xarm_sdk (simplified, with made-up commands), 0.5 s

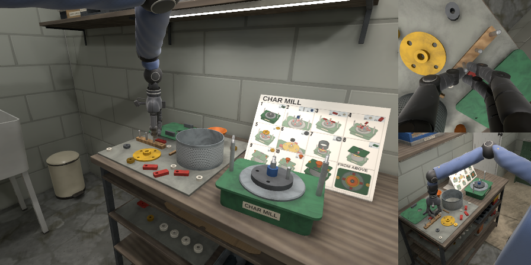R 824 103 73, 1 7 -100, 61 79 6, 0, tips 0 -10 176, 15 13 179, -15 5 175. Base. Camera 351 -758 433, 61 71 -35, 76 -65 1
arm.set_servo_cartesian([824.3, 102.8, 72.6, 176.3, -1.9, 142.5])
arm.set_gripper_position(0)
arm.move_thumb(0.0, -10.0, 175.9)
arm.move_index(15.2, 12.7, 178.6)
arm.move_middle(-15.2, 5.3, 175.4)
base.move(0.0, 0.0, 0.0)

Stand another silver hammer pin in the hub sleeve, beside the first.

arm.set_servo_cartesian([830.2, 67.5, 123.7, 178.1, -0.7, 142.4])
arm.move_thumb(0.0, -2.7, 172.9)
arm.move_index(15.2, 2.1, 174.4)
arm.move_middle(-15.2, 4.1, 174.9)
